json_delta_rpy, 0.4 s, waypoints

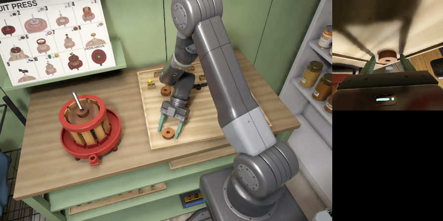R 411 171 26, -45 46 -77, -72 -70 0, 70. Base. Camera -163 300 833, 64 -14 -75, -27 -96 -5

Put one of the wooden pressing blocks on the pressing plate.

{"arm": {"position": {"x": -0.1, "y": 0.5, "z": 0.1}, "rotation": {"roll": 0.0, "pitch": -0.1, "yaw": 0.0}, "grip": 0.27}}
